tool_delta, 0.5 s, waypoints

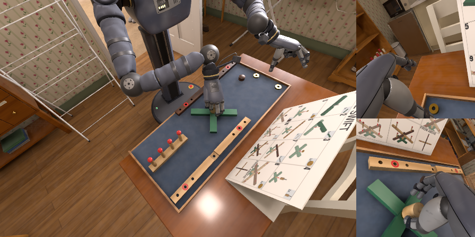R 85 590 405, 0 100 0, 10 0 -99, 42, tips 15 18 124, 24 75 125, 7 75 125, -10 40 66, -21 39 60. L 387 518 530, 22 93 -28, -93 29 23, 96, tips 16 12 123, 24 -105 124, 6 -104 125, -10 -40 66, -21 -39 59. Base. Camera 659, -12 85 52, 99 14 0

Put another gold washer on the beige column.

R500500484500500500504t500498500i500503500m499502500r500500500l500500500 L497503500487503511479t499484501i500513501m500510500l501500499
